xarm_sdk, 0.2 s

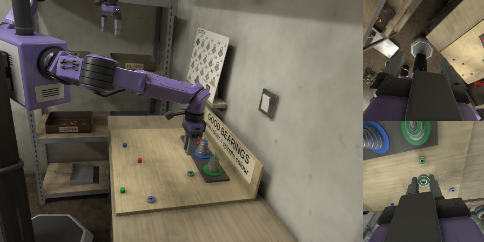R 310 -646 993, 0 1 -100, -58 -81 -1, 31. L 492 50 1316, 0 0 -100, 0 -100 0, 94. Base. Camera -412 -1122 1481, 74 54 -40, 62 -78 11
right.set_servo_cartesian([309.7, -646.1, 992.7, -179.7, 0.5, -35.6])
right.set_gripper_position(278)
left.set_servo_cartesian([491.9, 50.2, 1316.5, 180.0, -0.1, 0.0])
left.set_gripper_position(850)
base.move(0.0, 0.0, 0.0)

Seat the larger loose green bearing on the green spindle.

right.set_servo_cartesian([364.3, -685.8, 998.5, -180.0, 0.0, -35.7])
right.set_gripper_position(182)
left.set_servo_cartesian([492.0, 50.5, 1316.4, 180.0, 0.0, 0.0])
